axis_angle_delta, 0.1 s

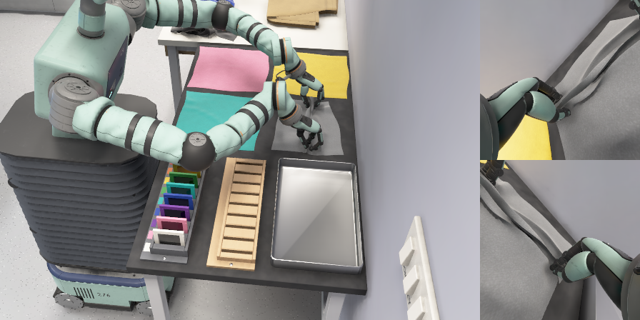R 675 -47 12, 1 0 -100, 100 1 1, 0, tips 10 38 102, 18 38 104, 3 51 104. L 683 140 13, 1 0 -100, -100 0 -1, 5, tips 13 -32 104, 17 -50 106, 4 -50 105. Base. Camera 597 -1111 973, -8 71 -70, 99 10 0

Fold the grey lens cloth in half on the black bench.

right position: 0.1 0.0 -0.2; rotation: -0.12 0.97 -0.20 0.2; gripper: 8.1; thumb: 0.1 -4.7 0.1; index: 0.0 5.2 0.0; middle: 0.1 4.0 0.1
left position: -0.1 0.0 -0.5; rotation: 0.07 1.00 0.01 0.4; gripper: 8.1; thumb: 0.0 4.4 -0.1; index: 0.0 -4.1 -0.2; middle: 0.0 -3.8 0.1
